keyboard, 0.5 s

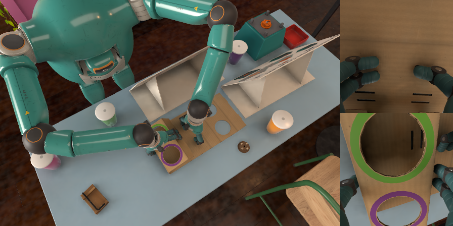R -26 896 283, 27 95 17, 81 -32 48, 106, tips 0 -61 146, 12 62 146, -12 63 146. L 83 943 346, -4 100 -2, 53 0 -85, 46, tips 0 32 130, 12 -31 131, -12 -30 131. Base. Camera 1706, -1 90 43, 100 1 0

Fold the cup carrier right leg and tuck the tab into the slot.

R> d3 f7 w2 k4 j6 x7 thumb 0 3 1 index 0 -4 1 middle 0 -5 1 L> z5
